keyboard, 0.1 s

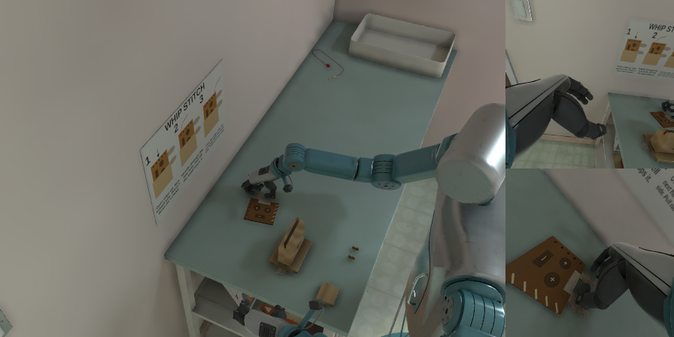R 16 1337 1146, 0 100 0, -96 0 26, 18, tips 17 24 106, 17 71 108, 7 43 75. L 16 1111 614, 2 66 75, 100 6 -7, 58, tips 15 -10 124, 21 -83 125, 4 -83 125. Base. Camera 1339, 0 72 69, 100 0 0

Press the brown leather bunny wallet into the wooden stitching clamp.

R> f2 x1
